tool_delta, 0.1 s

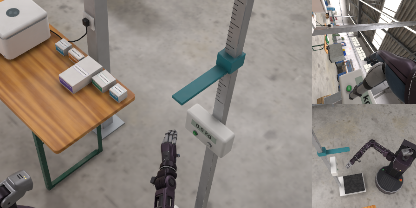R 131 1708 1188, 46 46 76, -37 -68 63, 81, tips 13 -11 103, 18 89 104, 3 89 105, -10 90 102, -24 86 87. Camera 2769, 3 77 63, 100 -4 0

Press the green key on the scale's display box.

done
